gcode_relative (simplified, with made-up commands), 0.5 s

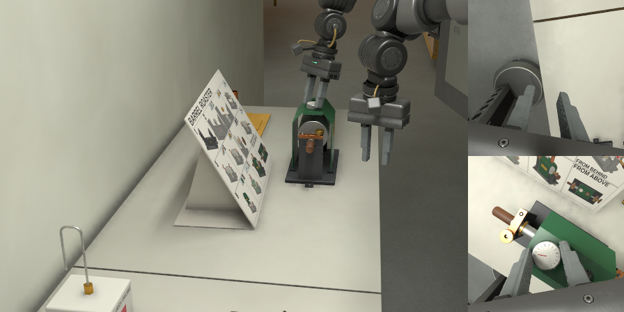R 460 -205 210, 23 12 -97, 48 -88 0, 36. L 434 294 248, 0 0 -100, 80 -61 0, 31. Base. Camera 817 1482 754, -7 -92 -38, -100 9 -3

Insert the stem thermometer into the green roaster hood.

T1 G91 G1 X-0.8 Y-0.2 Z-2.6 A0.0 B0.0 C0.0 S47.1
